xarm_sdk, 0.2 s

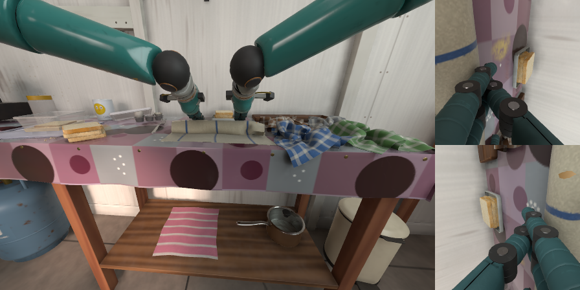R 718 -18 877, 89 0 -45, -45 -1 -89, 0, tips 0 27 140, 12 26 158, -12 24 158. L 707 128 874, 90 -1 -44, 44 -1 90, 0, tips 0 -25 141, 12 -21 157, -12 -22 158. Base. Head 6 20. Camera 186 9 939, 93 9 -34, 10 -100 0
right.set_servo_cartesian([717.7, -18.1, 876.8, -117.0, -0.6, -89.4])
right.set_gripper_position(0)
right.move_thumb(0.0, 27.0, 140.0)
right.move_index(11.5, 25.7, 157.9)
right.move_middle(-11.5, 23.6, 157.8)
left.set_servo_cartesian([707.1, 128.3, 873.8, 115.9, -0.2, 89.2])
left.set_gripper_position(0)
left.move_thumb(0.0, -25.1, 141.2)
left.move_index(11.5, -21.2, 157.3)
left.move_middle(-11.5, -21.7, 157.6)
base.move(0.0, 0.0, 0.0)
head.move(5.6, 20.2)

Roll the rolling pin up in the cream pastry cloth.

right.set_servo_cartesian([742.6, -17.9, 867.4, -119.3, -0.9, -89.4])
right.move_thumb(0.0, 39.4, 130.1)
right.move_index(11.5, 15.2, 156.8)
right.move_middle(-11.5, 14.6, 156.7)
left.set_servo_cartesian([706.8, 128.5, 870.2, 116.3, -0.3, 89.1])
left.move_thumb(0.0, -57.0, 109.3)
left.move_index(11.5, -5.1, 154.3)
left.move_middle(-11.5, -10.0, 155.6)
base.move(0.2, -0.1, 0.0)
head.move(5.7, 20.1)
